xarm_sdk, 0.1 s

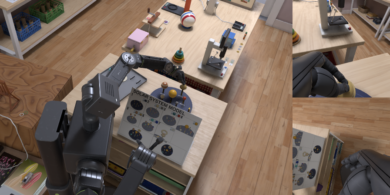R 271 -84 457, -30 83 -47, 54 -26 -80, 81, tips 13 -10 103, 18 89 104, 3 90 105, -11 90 102, -24 88 86. L 527 651 126, 50 -44 -74, -43 -87 23, 0, tips 12 -33 105, 14 -42 105, 6 -36 59, -8 -34 52, -18 -33 47. Base. Camera 207 -700 1444, 5 67 -74, 99 4 10
right.set_servo_cartesian([271.3, -84.0, 457.4, -120.6, -21.8, 32.4])
right.set_gripper_position(850)
right.move_thumb(12.5, -10.4, 103.3)
right.move_index(17.7, 89.1, 104.2)
right.move_middle(3.3, 89.7, 105.3)
right.move_ring(-10.5, 90.0, 102.1)
right.move_little(-23.6, 87.9, 85.7)
left.set_servo_cartesian([527.0, 650.8, 126.4, 162.6, -38.8, -15.0])
left.set_gripper_position(0)
left.move_thumb(11.8, -33.1, 104.5)
left.move_index(14.4, -41.9, 105.0)
left.move_middle(5.6, -36.1, 58.6)
left.move_ring(-8.3, -34.4, 52.1)
left.move_little(-18.0, -32.9, 47.5)
base.move(0.0, 0.0, 0.0)

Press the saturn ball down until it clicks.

right.set_servo_cartesian([271.0, -83.8, 457.9, -120.6, -21.9, 32.4])
right.move_thumb(12.5, -10.3, 103.3)
right.move_index(17.8, 89.0, 104.3)
right.move_middle(3.3, 89.6, 105.3)
right.move_ring(-10.6, 89.9, 102.2)
right.move_little(-23.7, 87.8, 85.8)
left.set_servo_cartesian([526.8, 649.9, 133.7, 162.6, -38.8, -15.1])
left.set_gripper_position(47)
left.move_thumb(12.8, -26.1, 104.5)
left.move_index(13.4, -52.9, 105.0)
left.move_middle(5.6, -36.1, 62.6)
left.move_ring(-8.3, -34.0, 53.6)
left.move_little(-17.9, -32.9, 48.5)
